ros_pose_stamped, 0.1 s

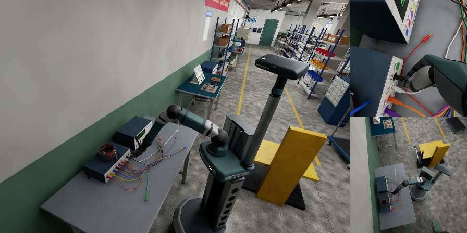R 595 -355 57, 84 3 -55, -47 -49 -74, 0, tips 15 39 124, 16 56 125, 7 44 71. Base. Camera 698 741 1108, -33 -79 -51, -94 34 8
pose: {position: {x: 0.5950, y: -0.3551, z: 0.0566}, orientation: {x: -0.763, y: 0.439, z: -0.404, w: 0.250}}
gripper: {position: 0.0000}
thumb: {thumb_x: 0.0149, thumb_y: 0.0385, thumb_z: 0.1235}
index: {index_x: 0.0161, index_y: 0.0558, index_z: 0.1249}
middle: {middle_x: 0.0066, middle_y: 0.0435, middle_z: 0.0710}
base: {forward: 0.0000, left: 0.0000, turn_left: 0.000}

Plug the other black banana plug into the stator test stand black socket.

pose: {position: {x: 0.5923, y: -0.3543, z: 0.0601}, orientation: {x: -0.762, y: 0.437, z: -0.407, w: 0.249}}
gripper: {position: 0.0124}
thumb: {thumb_x: 0.0159, thumb_y: 0.0280, thumb_z: 0.1242}
index: {index_x: 0.0151, index_y: 0.0673, index_z: 0.1244}
middle: {middle_x: 0.0065, middle_y: 0.0438, middle_z: 0.0726}
